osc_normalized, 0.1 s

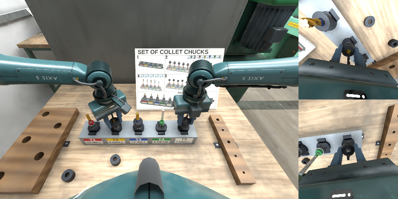R 400 -138 107, -1 0 -100, 11 -99 0, 35. L 398 133 106, 0 0 -100, -63 78 0, 35. Base. Head 0 44. Camera 112 0 501, 72 0 -69, 0 -100 0

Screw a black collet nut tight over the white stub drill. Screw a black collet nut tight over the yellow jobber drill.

[-0.001, 0.003, -0.001, -0.005, -0.007, -0.325, 0.55, 0.000, 0.000, 0.000, -0.007, 0.000, -0.332, 0.56, 0.000, 0.000, 0.000, 0.000, 0.000]
